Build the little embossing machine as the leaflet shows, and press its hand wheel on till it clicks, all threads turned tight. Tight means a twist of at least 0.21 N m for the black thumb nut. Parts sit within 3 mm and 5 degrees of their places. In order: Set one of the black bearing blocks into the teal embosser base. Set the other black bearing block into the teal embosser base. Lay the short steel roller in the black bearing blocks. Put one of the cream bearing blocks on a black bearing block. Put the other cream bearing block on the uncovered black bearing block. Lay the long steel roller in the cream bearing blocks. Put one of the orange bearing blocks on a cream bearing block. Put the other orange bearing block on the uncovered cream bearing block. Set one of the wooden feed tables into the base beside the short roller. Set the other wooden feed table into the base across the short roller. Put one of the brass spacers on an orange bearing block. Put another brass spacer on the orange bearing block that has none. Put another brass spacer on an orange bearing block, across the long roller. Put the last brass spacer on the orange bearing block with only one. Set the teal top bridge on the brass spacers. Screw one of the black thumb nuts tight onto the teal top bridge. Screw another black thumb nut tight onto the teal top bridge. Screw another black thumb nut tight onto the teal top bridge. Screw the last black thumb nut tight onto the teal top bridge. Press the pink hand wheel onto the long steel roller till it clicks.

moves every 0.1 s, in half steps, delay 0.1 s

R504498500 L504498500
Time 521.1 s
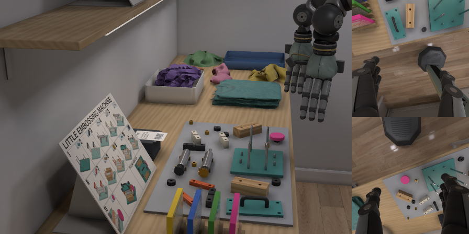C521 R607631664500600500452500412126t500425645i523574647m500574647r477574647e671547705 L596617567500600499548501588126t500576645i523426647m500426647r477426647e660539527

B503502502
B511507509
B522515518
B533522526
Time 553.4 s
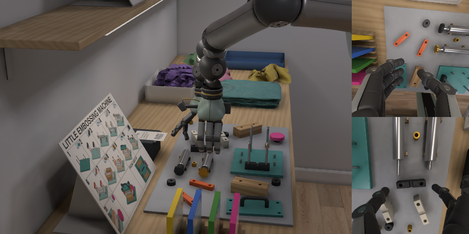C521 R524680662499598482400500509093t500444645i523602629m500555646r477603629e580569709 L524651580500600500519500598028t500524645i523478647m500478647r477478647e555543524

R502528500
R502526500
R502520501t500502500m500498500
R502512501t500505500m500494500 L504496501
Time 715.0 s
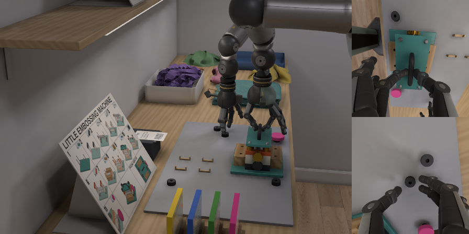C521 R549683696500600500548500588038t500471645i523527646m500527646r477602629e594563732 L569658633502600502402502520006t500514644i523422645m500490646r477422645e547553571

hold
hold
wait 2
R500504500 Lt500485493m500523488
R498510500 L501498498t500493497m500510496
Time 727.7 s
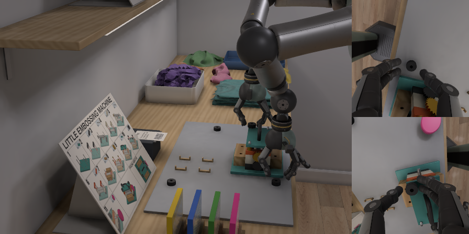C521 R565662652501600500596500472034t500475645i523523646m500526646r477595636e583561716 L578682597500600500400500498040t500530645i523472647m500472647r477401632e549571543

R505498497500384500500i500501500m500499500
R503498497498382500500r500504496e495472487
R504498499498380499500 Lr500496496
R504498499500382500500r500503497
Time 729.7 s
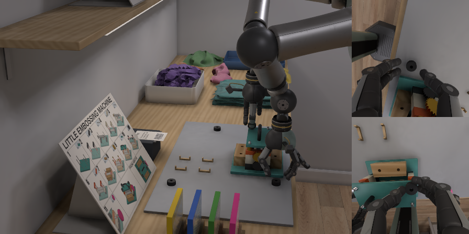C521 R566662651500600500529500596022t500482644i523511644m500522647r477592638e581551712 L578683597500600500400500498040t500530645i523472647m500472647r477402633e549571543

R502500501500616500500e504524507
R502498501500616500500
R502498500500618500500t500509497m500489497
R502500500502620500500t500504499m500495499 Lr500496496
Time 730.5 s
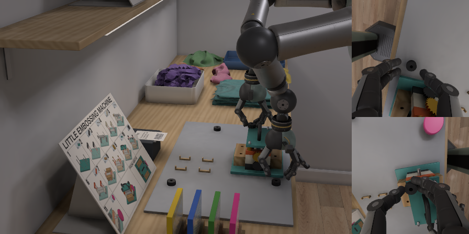C521 R565662651501600500596499474025t500480645i523510644m500522647r477589640e582561716 L578682597500600500400500498040t500530645i523472647m500472647r477402633e549571543

R503498497500384500500t500498500i500503500m500503500
R504498499500382500500t500495500i500507501m500504500r500503498e494474491
R504498501498382500500i500510502r500508494
R502498501498380500500i500509502m500501500 Lr500496496
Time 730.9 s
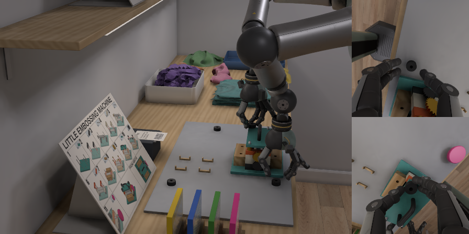C521 R565662651501600500590499544028t500478645i523513644m500524647r477589640e581556713 L578682597500600500400500498040t500530645i523472647m500472647r477403634e549571543

R504500501500382500500i500507502m500499500r500507495e497474486
R504498499500382500500m500498500r500507494
R504498501500380500500t500501500i500501501r500506495
R502496501500382500500t500505500i500496500m500495500e497470486 Lr500496497
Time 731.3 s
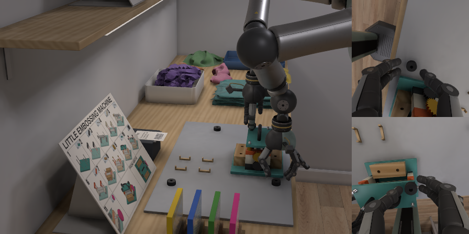C521 R566663651500600500510500600034t500474645i523523646m500526647r477599633e580550711 L578683597500600500400500498040t500530645i523472647m500472647r477403634e549572543

R505500503500384498500i500495500m500494500
R504500501500384498500t500505500i500495500m500494500
R502500501498386500500t500501500i500499500m500498499 Lr500496496
R502498500498422500500t500503499i500498499m500496498
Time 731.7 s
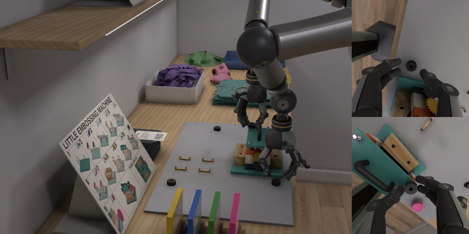C521 R566662651500600501429500570025t500479645i523519647m500522647r477602630e580544708 L578682597500600500400500498040t500530645i523472647m500472647r477401632e549571543

R502498500500470500500t500507497i500495498m500493497r500497503 Lr500496497
Rt500510496i500494497m500491497r500493506 Lr500498498
R502498500t500505498i500498499m500494498r500492506 Lr500496496
R502498500500504500500t500504499i500501501m500494499r500493506 Lr500498498
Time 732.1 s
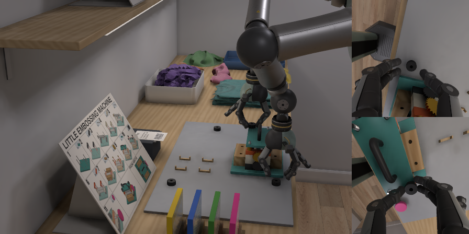C521 R566663651500600500409500541023t500480644i523515645m500521647r477600632e580542707 L578682597500600500400500498040t500530645i523472647m500472647r477399631e549571543

R500498498500540500500t500503499r500494504e499504502
R500498498500588500500r500493504
R501498498500612502500t500504499i500499500m500493498r500495503
R502500500500618502500t500506498i500498499r500494504
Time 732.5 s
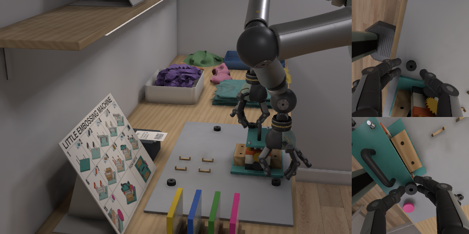C521 R566662651500600500426500568023t500480644i523516646m500521647r477591638e580544708 L578682597500600500400500498040t500530645i523472647m500472647r477397629e549571543

R502500500500618500500t500507498i500497499m500492498r500493504
R502498500500620500500t500508498i500497499m500491497
R502498500502618500500t500509497i500497499m500490497e501526506
R502500500502620500500t500510497i500497499m500488497r500496502
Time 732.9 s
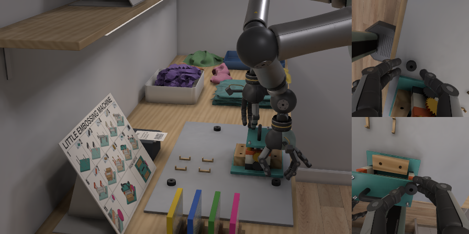C521 R566662651500600500506500600023t500481644i523514645m500521647r477583643e581551712 L578682597500600500400500498040t500530645i523472647m500472647r477397629e549571543

R502498500500618502500r500496502
R502498501500618502500i500497499m500487496e504522509
R502500501500618500500t500510497m500486496
R502500500500618500500t500509497m500488497
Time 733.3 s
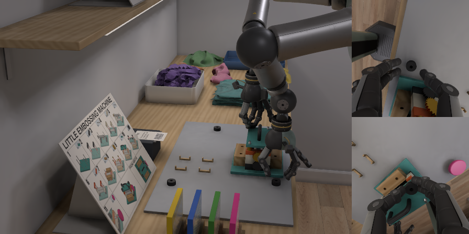C521 R565662651500600500582500557022t500482644i523511644m500521647r477579645e581556714 L578682597500600500400500498040t500530645i523472647m500472647r477397629e549571543

R502498501500618500500t500504499i500501500m500495499
R502498500500612500500t500499500m500501500r500501500e500510502
R504498499500538500500i500502501e496478491
R503498497500444500500t500499500i500502501m500501500
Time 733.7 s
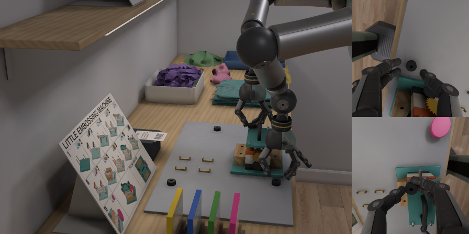C521 R565662651500600500599499483023t500481645i523510644m500522648r477579645e582560716 L578682597500600500400500498040t500530645i523472647m500472647r477397629e549571543

R503498497500394500500i500503501m500501500
R504500499500382500500t500498500i500504500m500503500
R504498501500380500500t500495500i500508501m500504500r500505497
R504498501500382500500t500494499i500509501m500502499r500514492
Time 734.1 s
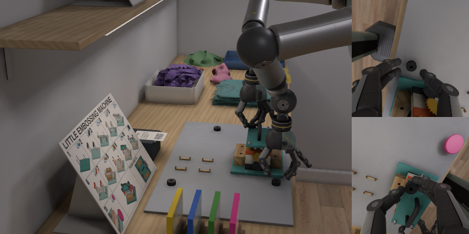C521 R565662651500600500594500535027t500479645i523513645m500524648r477580645e581554713 L578682597500600500400500498040t500530645i523472647m500472647r477397629e549571543

R502498500498382500500t500495500i500508502m500500499r500516490
R504498499498382500500t500498500i500506501r500514490
R504498501500380500500m500499500r500509493
R504498501500382500500i500500501m500499500r500508493e496470482
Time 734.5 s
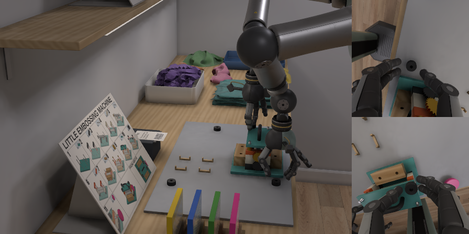C521 R566662651500600500532500595034t500474645i523522646m500525647r477594636e580550711 L578682597500600500400500498040t500530645i523472647m500472647r477397629e549571543

R502498501500382500500t500504500i500496500m500495500
R502498501500382500500m500495500
R506500501500382498500t500504500i500495500m500495500
R502500501500390498500t500504500i500495500m500499500
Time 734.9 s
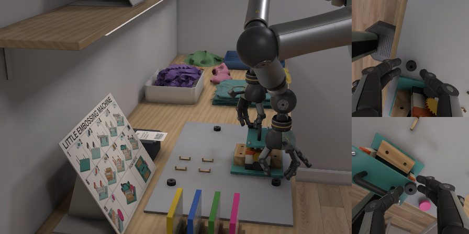C521 R566662651500600500446499584028t500477645i523521646m500522647r477599632e580543707 L578682597500600500400500498040t500530645i523472647m500472647r477397629e549571543

R502500501500460500500t500504500e500488490
R502498500500554502500t500500501i500499500m500498499
R501498498500606500500t500503499i500498499m500494498r500502498
R502500500500618500500t500508497i500495498m500491497r500499501
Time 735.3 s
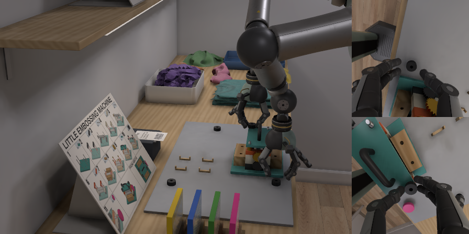C521 R566662651500600500426499568025t500479645i523516646m500522647r477599632e580541706 L578683597500600500400500498040t500530645i523472647m500472647r477397629e549571543

R502500500500618502500t500511496i500493497m500489497r500496503
R502500500500620502500r500494505
R502500500500620500500i500496499m500488497r500493505e503524512
R502498500500618500500r500493505
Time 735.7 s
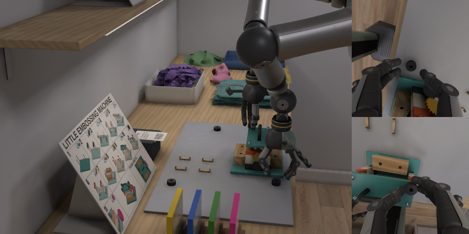C521 R566663651500600500507500600023t500481644i523511644m500521647r477596635e580548710 L578682597500600500400500498040t500530645i523472647m500472647r477397629e549571543

R502498500500620500500
R502500500500618500500t500510497i500499500r500495503
R502500500500618500500
R502500500500618502500t500508497i500499500m500489497
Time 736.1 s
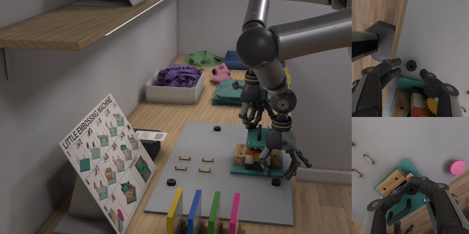C521 R565663651500600500582500558022t500481644i523509644m500521647r477589640e581554713 L578682597500600500400500498040t500530645i523472647m500472647r477397629e549571543

R502498500502618501500t500503499m500495499r500501500e504522507
R504498499500614500500t500499500i500501500m500500501r500503499
R503500497500540500500m500501500
R503498497500442500500t500499500i500502500
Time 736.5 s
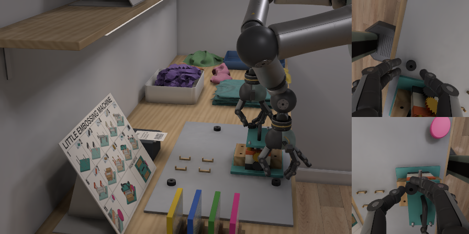C521 R565663651500600500596500473024t500480645i523508644m500522647r477589640e582559715 L578682597500600500400500498040t500530645i523472647m500472647r477397629e549570543

R501498498500394500500i500502500m500501499r500501499e493474487
R503498497500382500500t500498499i500503500m500503499
R504496499500380500500t500496500i500505501m500505500r500503498
R504496501498382500500i500504500m500504500r500504497
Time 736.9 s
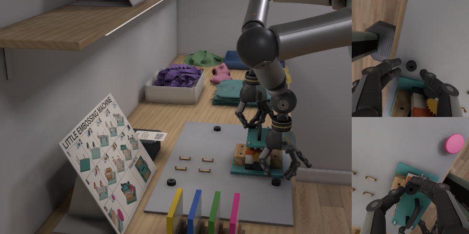C521 R565663651500600500594500534027t500479645i523510644m500523647r477587642e581556713 L578683597500600500400500498040t500530645i523472647m500472647r477397629e549571543

R504500501498382500500i500509501m500501500r500507495e497474486
R502500501500382500500i500509502m500498500r500513491
R502498501500382500500i500508502
R504496499500382498500t500500501i500503502m500499500r500513490
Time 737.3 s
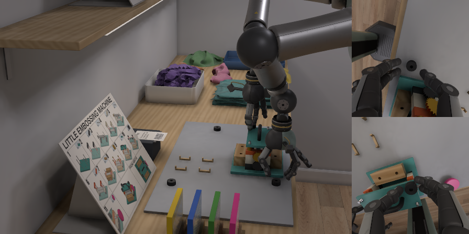C521 R566663651500600500532500595033t500475645i523518645m500526647r477590639e580550711 L578682597500600500400500498040t500530645i523472647m500472647r477397629e549571543

R504498501500384498500t500504500i500497501m500496500e496470482
R502498501500382500500m500495500
R504500501498380500500t500505500i500495500m500495500
R502500501498384500500t500505500m500495500
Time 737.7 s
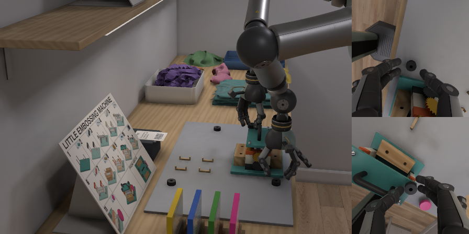C521 R566662651500600501446500584027t500478645i523519647m500523647r477602630e580543707 L578682597500600500400500498040t500530645i523472647m500472647r477397629e549571543

R502500501500422500500t500503499i500498499m500497499
R502500501500468500500t500506497i500496498m500494497r500497503
Rt500510495i500493497m500491496r500494505
R502498501500500500500t500510496r500494505
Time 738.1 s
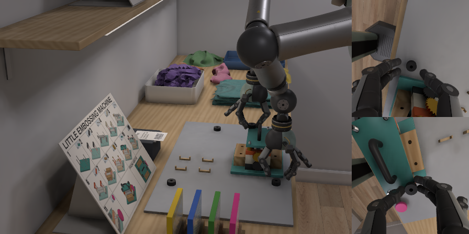C521 R566663651500600500409500541024t500480645i523516646m500522647r477602630e579540705 L578682597500600500400500498040t500530645i523472647m500472647r477397629e549571543

Ri500495499m500490498r500494505
Rm500489497r500494505
R500498500500518500500r500494505
R500498500500564500500r500494504
